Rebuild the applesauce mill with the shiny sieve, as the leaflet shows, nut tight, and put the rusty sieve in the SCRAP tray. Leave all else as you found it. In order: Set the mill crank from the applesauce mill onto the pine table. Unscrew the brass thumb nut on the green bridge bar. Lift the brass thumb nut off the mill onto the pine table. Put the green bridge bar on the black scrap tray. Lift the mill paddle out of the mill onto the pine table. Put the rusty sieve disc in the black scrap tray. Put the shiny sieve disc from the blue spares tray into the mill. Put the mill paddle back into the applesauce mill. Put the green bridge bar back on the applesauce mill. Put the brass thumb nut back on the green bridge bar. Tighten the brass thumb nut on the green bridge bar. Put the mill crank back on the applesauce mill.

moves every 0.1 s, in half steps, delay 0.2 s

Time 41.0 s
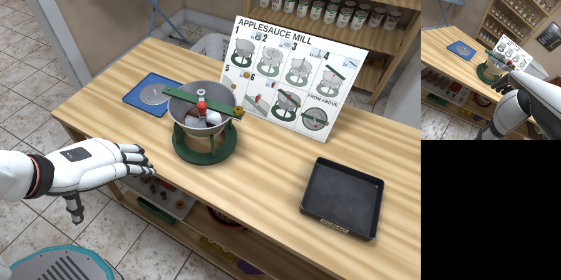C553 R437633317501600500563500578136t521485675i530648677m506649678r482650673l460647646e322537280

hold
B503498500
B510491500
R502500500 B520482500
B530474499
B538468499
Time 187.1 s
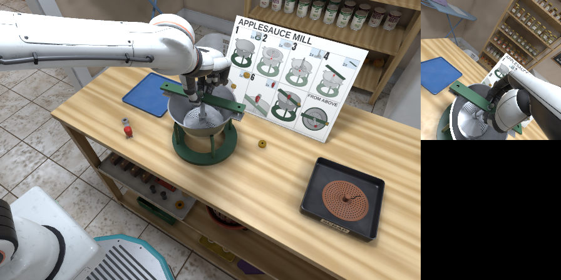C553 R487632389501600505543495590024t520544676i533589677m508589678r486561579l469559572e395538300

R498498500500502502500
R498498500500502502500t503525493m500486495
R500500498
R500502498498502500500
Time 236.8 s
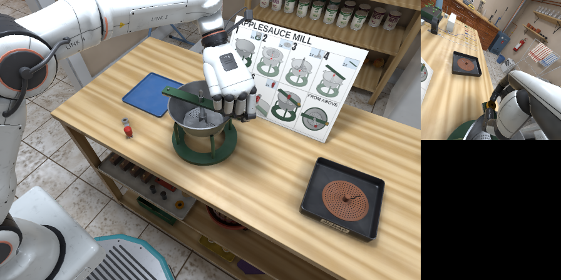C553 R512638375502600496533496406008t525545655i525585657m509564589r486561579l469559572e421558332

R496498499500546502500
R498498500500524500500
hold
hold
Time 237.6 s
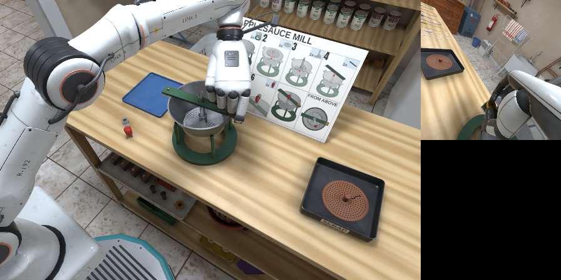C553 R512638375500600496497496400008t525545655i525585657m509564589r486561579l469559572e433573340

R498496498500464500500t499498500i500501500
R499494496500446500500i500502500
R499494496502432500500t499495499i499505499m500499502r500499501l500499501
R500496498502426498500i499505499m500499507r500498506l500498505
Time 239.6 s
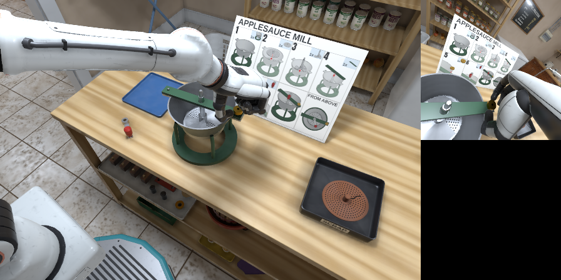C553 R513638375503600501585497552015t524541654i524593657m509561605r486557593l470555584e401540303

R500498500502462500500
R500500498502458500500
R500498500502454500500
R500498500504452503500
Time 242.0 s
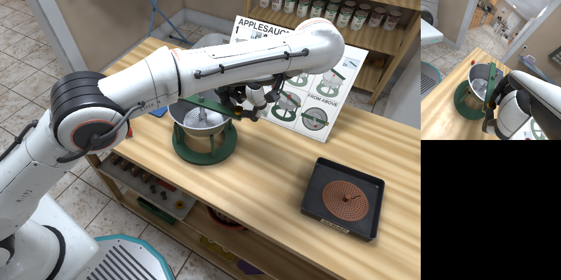C553 R513638376496600502424496564009t523545655i525588657m509561605r486557593l470555584e448574319

R498498498500520498500t502513495i502490495r500500496l501501496
R498496498502528500500t502513495i502489495m500500495r500500496
R498496498502546498500t502514495i502488495m500500495r500500496l501501496
R498496498500566498500t502513496r500500496
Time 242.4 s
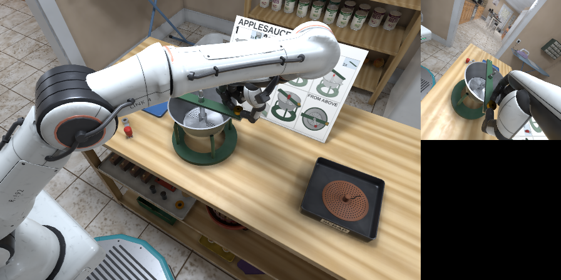C553 R513638376497600502433496574007t524545653i526586655m509562601r486557590l470556581e445570317

R498494498500576498500m500500496r500501496l501501497
R498496498503580496500m500500496r499501496l500501497
R499496496503578494500
R497496495501578496500t503513495m500500496r499501496l500501497
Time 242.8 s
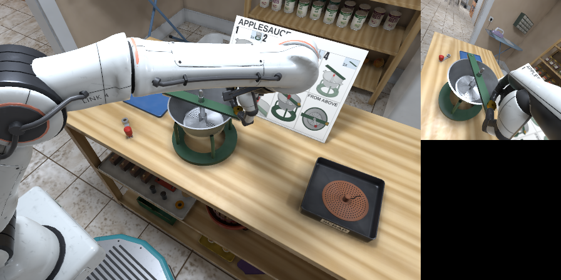C553 R513638376497600503476497597007t524545654i526585656m509562596r486558585l470557577e435557310

R497496495501576496500
R497496495501570494500m500501497r500501497l500501497
R496496497501562494500
R496496497499554496500m500502498r500502498
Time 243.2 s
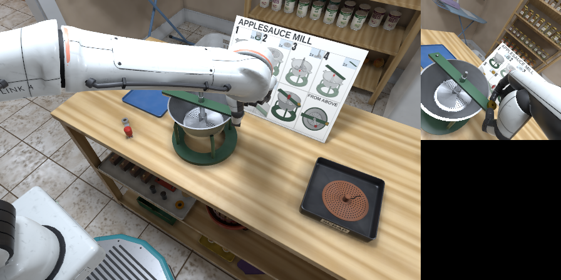C553 R513638375499600503533497594007t524546654i526586656m509562591r486559581l469559574e418546305

R496496497498548498500
R496496497499546496500
R496496497499540496500
R496496497498536498500
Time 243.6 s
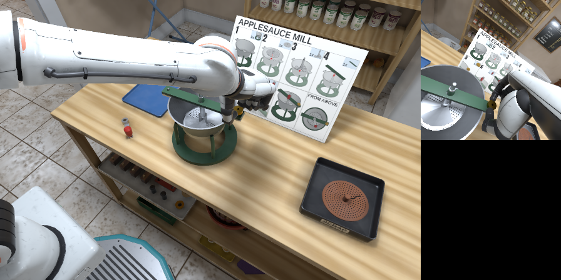C553 R513638375501600503568497573008t524546654i526586656m509564589r486560579l469559572e407542303

R496496497498536498500
R496496497498536498500
R496496497498536498500
R496496497498538498500
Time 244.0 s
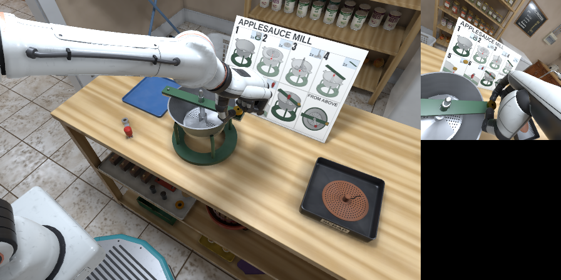C553 R513638375502600502586497551008t524546654i526586656m509564589r486560579l469559572e402540303

R496496497498538500500
R496496497498540500500
R496498497498548498500
R496496497498558498500
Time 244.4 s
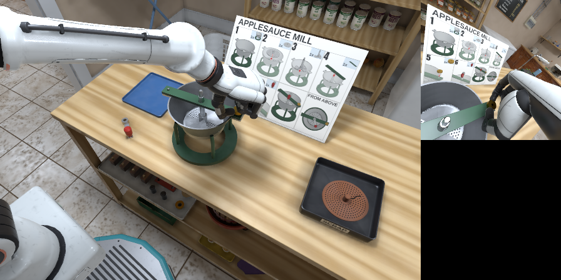C553 R513638375502600502597497525008t524546654i526586656m509564589r486560579l469559572e401540304

R496496499496566499500
R496496499496574499500
R496496499496578499500
R496496499496578499500
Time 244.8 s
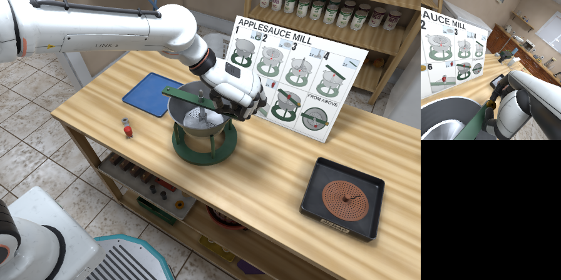C553 R513638375503600500598497479008t525546654i526586656m509564589r486560579l469559572e403542310

R496496499498578500500
R496496499498578500500
R498496500498578502500
R498496500498578502500
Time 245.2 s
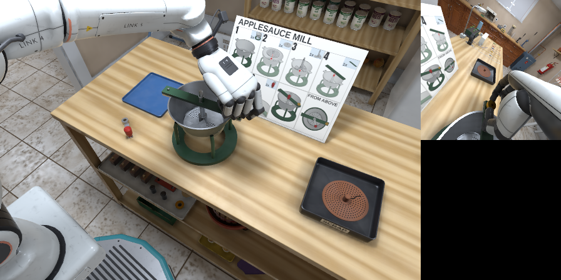C553 R512638375503600498569496428008t525546654i526586656m509564589r486560579l469559572e412549323

R498496500498572502500
R498496500498564502500
R498496500500558502500
R498498500500544500500
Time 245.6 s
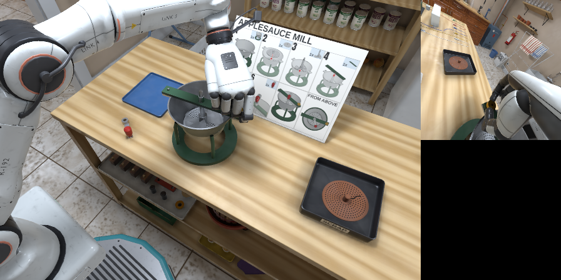C553 R512638375501600496520496402008t525546654i526586656m509564589r486560579l469559572e425562335

R498498498500520500500
hold
hold
R496496497500496502500t501510496i501490495
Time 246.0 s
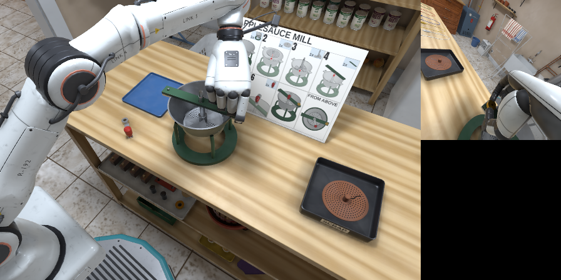C553 R512638375500600496494496400008t525546654i526586656m509564589r486560579l469559572e433573341

R498496500500492500500t500503499i500497499
R498496500502488500500t500499500i500501500
R496494497500484500500t500499500
R498494498500464500500t500498500i500501500
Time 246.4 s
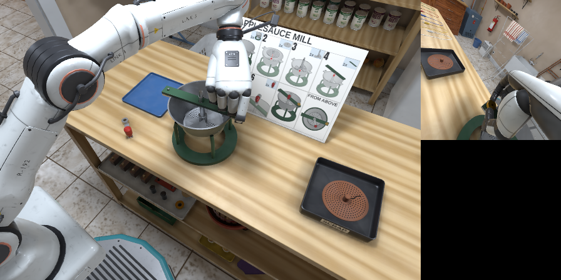C553 R512638375500600496499496400009t525545654i525587657m509564589r486560579l469559572e433573341

R498496498500444500500t500498499i500502499
R499494496502434498500t500496499i500503499
R498496498502426498500i500503499
R498496498502420498500i500502500
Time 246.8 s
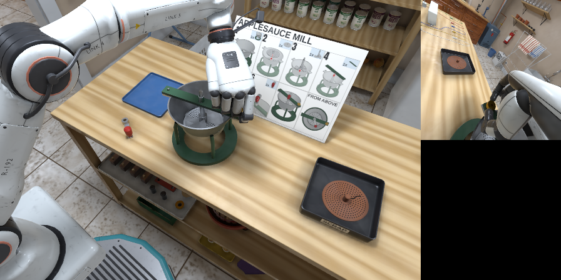C553 R512638375500600495530496405013t525542654i525589656m509564589r486560579l469559572e426564336

R498496498502420498500t500500501m500498507r500500504l501498505
R498496498502418498500i499501501m500497510r500498505l500498505
R500496498502416498500t499501501m500499512r500497510l501497508
R500496498502414498500m500500509r500499506l500499505
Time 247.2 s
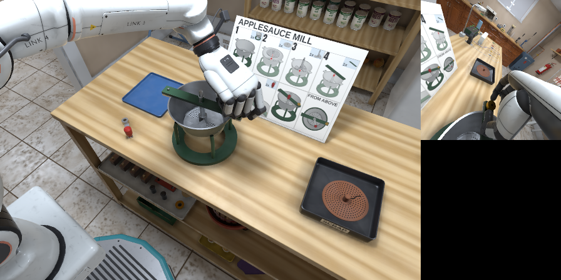C553 R512638375502600497579496438016t525540654i525592656m509562593r486560582l469558575e413550324

R499496496504418499500t500501500r500500505l500500504
R499498496504424499500m500500503r500500503l501500502
R500496498504434499500r500500503l501500502
R500496498504448499500r500500503l501500502
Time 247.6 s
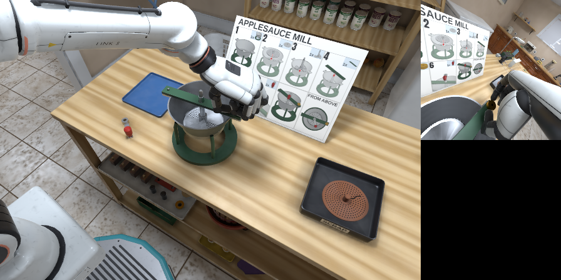C553 R513638375503600498600497496015t524541655i524593657m509562604r486558590l469556581e403542310

R500496498504458499500r500499502l500500502
R501498496502462500500l500499502
R501498496502462500500
R500498498502462500500
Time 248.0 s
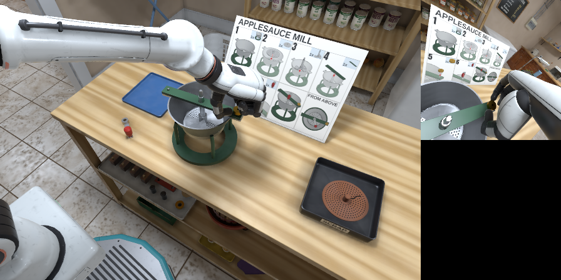C553 R513638375503600500595497530015t524541655i524593657m509561605r486558593l470556584e401540305

R500498498502462500500
R502498498504462501500
R500498498504464501500
R500498498502462500500
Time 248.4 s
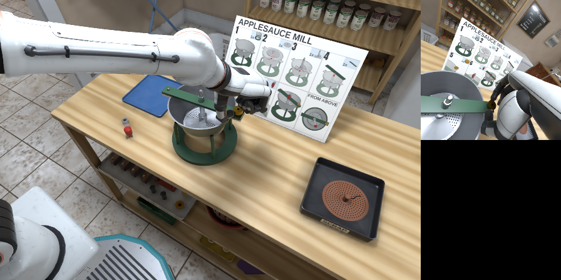C553 R513638375503600501581497559015t524541655i524593657m509561605r486557594l469555585e402540303

R500498500502456502500
R500498500502452502500
R500500500504450503500
R500500500504444503500
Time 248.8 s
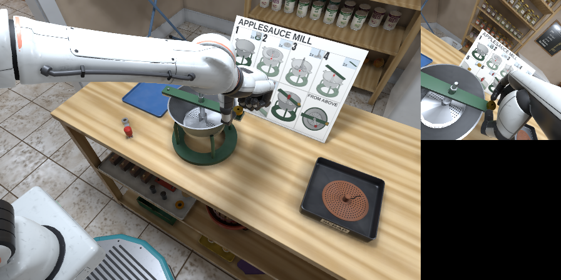C553 R513637375503600502562497578015t524541655i524593657m509561605r486557594l469555585e406541303

R500500500502432502500
R500498500502424502500
R500500500502416502500
R500500500501412504500
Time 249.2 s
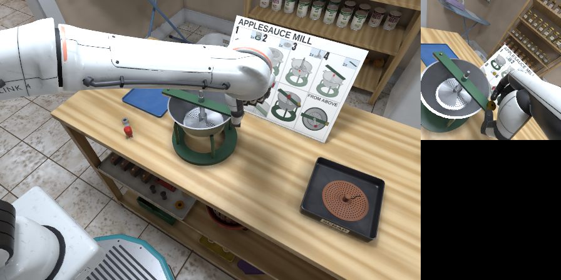C553 R513637376502600503516497599015t524541655i524593657m509561605r486557594l469555585e417546305

R498502502499416506500
R498502502499420506500
R498504502499428504500
R496504499499432504500
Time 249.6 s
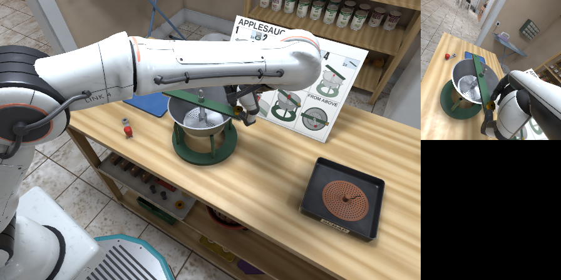C553 R513637376500600504454497588015t524541655i524593657m509561605r486557594l469555585e435558311

R496502501497450504500
R498502502497476504500
R496500499
hold
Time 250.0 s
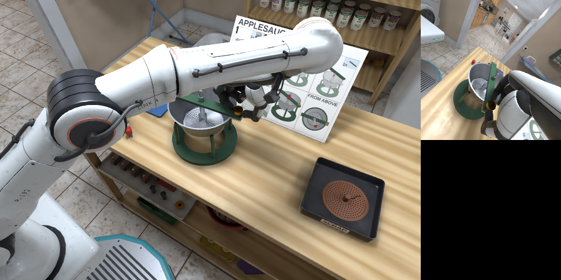C553 R513638377498600504421496561015t524541655i524593657m509561605r486557594l469555585e448573319

hold
R498498500498504502500t500505500i501495500
R498498500498508500500
R498498498500510500500t500501500i501494500
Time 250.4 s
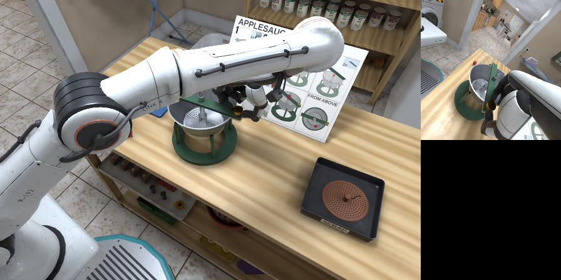C553 R513638376497600503421496561015t524541655i524592657m509561605r486557594l469555585e449575319

R498498500500510500500t500498500i500495500
R498500500500510500500t500501499i500498499
R498500500500512498500t501507497i501494496m500500497r500501497l501501497
R498498498500520498500t501511496i501492496m500499495r500500496l501501496
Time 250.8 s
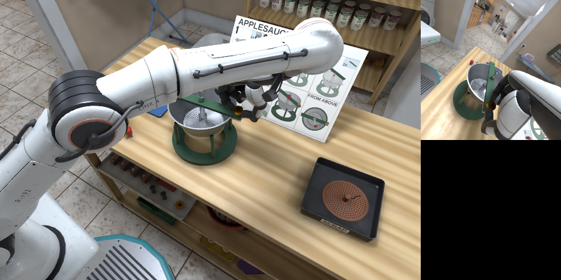C553 R513638377496600502425496566011t524542655i525586657m509561605r486557594l469555585e448574319

R498498498502528500500t501511496i501491496r500500496
R498496498502546498500t502511496i502490496m500500495r500500496l501501496
R498496498500564498500t502512496i502489495m500500495r500500496
R499496496500576498500m500500496r500501496l501501497
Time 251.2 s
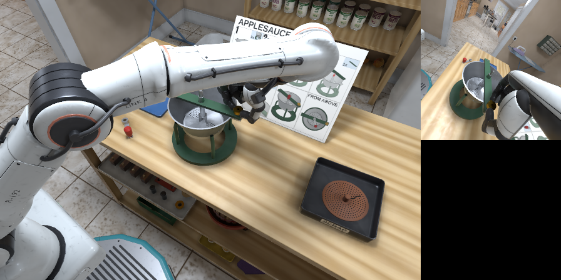C553 R513638376496600502439496579007t524545654i525585656m509561600r486557589l470556581e444568316

R499496496503580496500t502514495i502487495m500500496r500501496l500501497
R499496496501580494500m500500496r499501496l500501497
R497496495501580494500
R496498497501576494500m500501497r499501497l500501497
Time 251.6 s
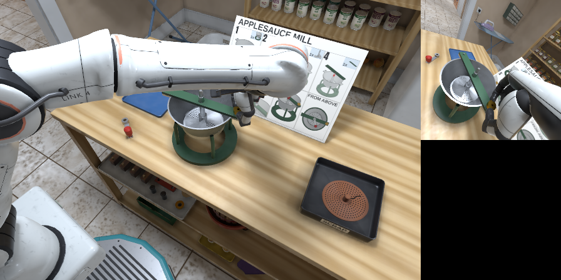C553 R513638376497600503492497600007t523545654i525585656m509561594r486558584l470558576e430554309

R496498497501570496500
R497496495501562496500
R496498497499552496500t503514494m500502498r500502498l500500499
R496498497499544496500
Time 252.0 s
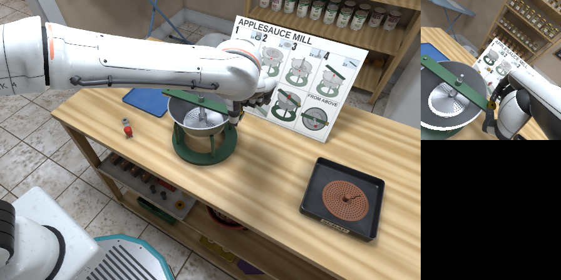C553 R513638376499600503546497589007t523545654i525585656m509562590r486559581l469559573e414544304

R496498497499542496500
R496498497498540498500
R496498497498540498500
R496498497496538497500
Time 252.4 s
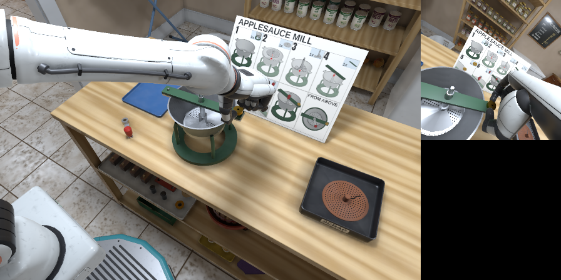C553 R513638375501600503573497568008t523545654i525585656m509564589r486560579l469559572e405541303

R496498497496536497500
R496498497498536498500
R494498499498538498500
R494498499498540500500
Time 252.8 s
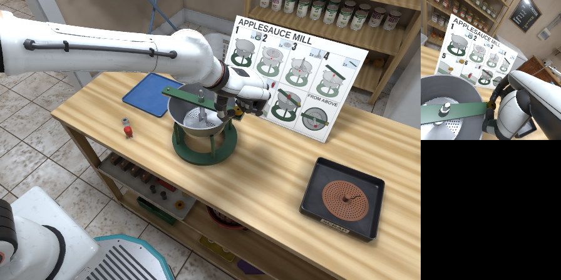C553 R513638375503600502590497544008t523545654i525585656m509564589r486560579l469559572e402540303

R496498497498542500500
R496498497496546499500
R496498499496560499500
R496498499496574499500
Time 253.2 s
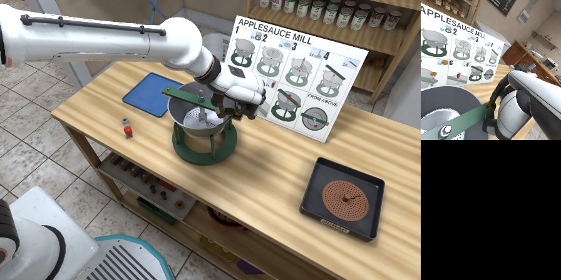C553 R513638375503600502599497515008t523545654i525585657m509564589r486560579l469559572e401540305

R494498499496580497500
R494496499496578499500
R496496499496566499500
R496498499496552501500
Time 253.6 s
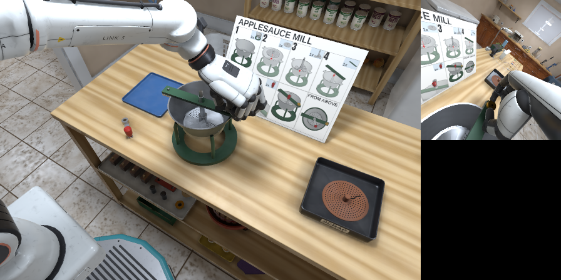C553 R513638375504600500592496461008t523545654i525585657m509564589r486560579l469559572e405543314

R496498499498546502500
R496496499498542502500t505514494i503487493r500501500
R496496499498542500500
R496498501500538500500
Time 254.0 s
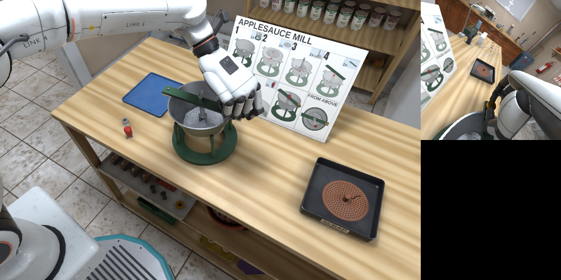C553 R512638375503600498573496432008t522545654i525585657m509564589r486560579l469559572e413549324

R498498502500528500500
R498496500498518502500
R498498498500498500500
hold
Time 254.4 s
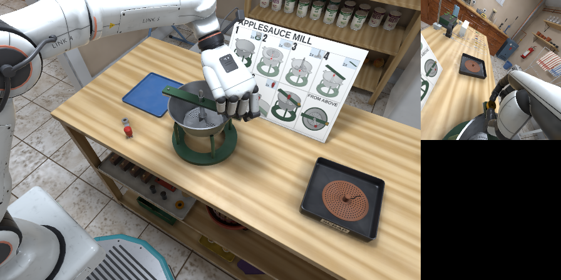C553 R512638375502600497552496415008t522546654i527585656m509564589r486561580l469559572e418555330

Rt507513495
hold
R498498500
Rt505512496i501489495
R498496500t502505498i500495498
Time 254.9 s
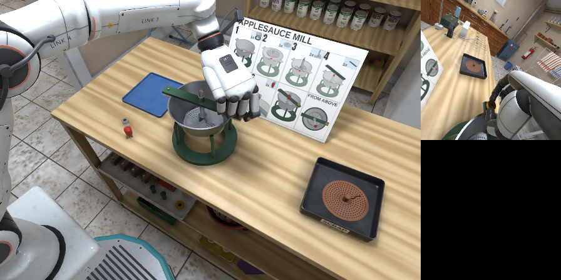C553 R512638375502600497553496416008t523545654i527585656m509564589r486561580l469559572e418554329

Rt500499500i501500500
R498494500t500499500i500501500
R498492498t500498500i500501500
R498476498t500498499i499501499
R498456498t500495500i499504499m500500501r500500501l500500501
R498448498t501493500i499509499m500499507r500500504l500499502
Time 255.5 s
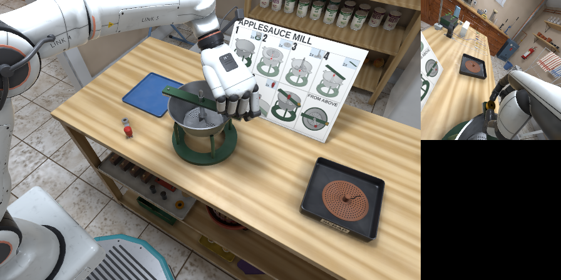C553 R512637375502600497553496415012t522543654i526588657m509564589r486561580l469559572e418554329

R500454498t501495501i498508500m500497510r500499506l501497507
R500470498m500498511r500497510l501498504
Rt501500500m499500508l501498507
Rm499501506r500500503l501499506
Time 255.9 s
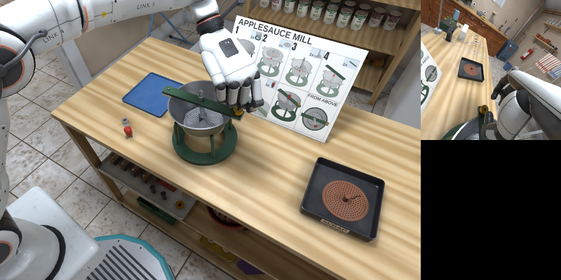C553 R512627375503600497553496415021t523537654i524596656m509561597r486560585l469557577e417553328

Rr500500503
Rm500500502
hold
Rr500499501l500500501
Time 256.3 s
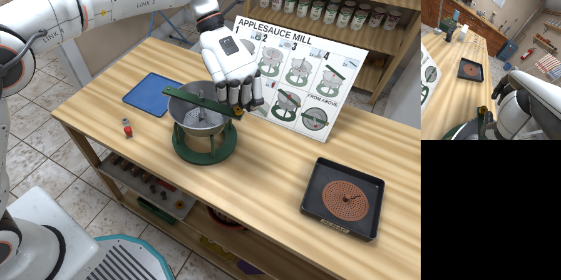C553 R512627375502600497553496415021t524537654i524597656m509562604r486559591l470555583e417553328

R500498498r500499501
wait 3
Rt500500501i500501502m500500501
Rt500494509i499509511m500500512
Rt500477520i499526520m498511539
Rt501461521i504541518m498549564
Rt500458510i506538507m500583555
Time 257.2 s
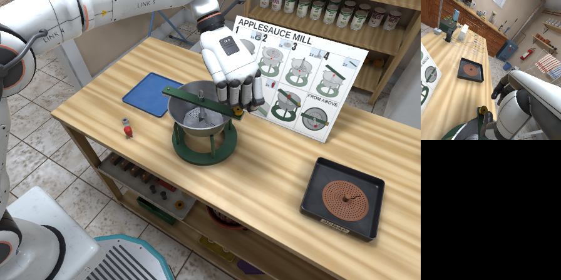C553 R512627375502600497553496415024t524535657i523600661m509561609r486557594l469555585e417554328

Rt498473501i508517501m502562529
Rt497487497i507507498m503535503
Rm501514499
hold
